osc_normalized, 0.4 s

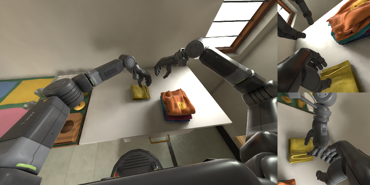R 511 -213 1012, 4 4 -100, 65 76 5, 32, tips 15 24 124, 21 70 126, 4 70 125, -12 71 121, -27 73 110. L 530 -117 917, 0 0 -100, -17 99 0, 32, tips 15 -24 124, 21 -71 125, 4 -70 126, -13 -70 121, -27 -73 109. Base. Head -8 48. Camera 90 -13 1381, 63 -9 -77, -14 -99 0

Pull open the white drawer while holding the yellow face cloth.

[0.000, 0.000, 0.000, 0.000, 0.000, 0.000, 0.34, 0.000, 0.000, 0.000, 0.000, 0.000, 0.000, 0.000, 0.000, 0.000, 0.000, 0.000, 0.000, 0.000, 0.000, 0.000, -0.007, -0.021, -0.031, 0.015, -0.001, -0.054, -0.01, -0.001, 0.064, -0.006, 0.000, -0.068, 0.000, 0.000, -0.068, 0.000, 0.000, -0.074, 0.000, 0.006, -0.049, 0.000, 0.000, 0.000, 0.000, 0.000, 0.000]
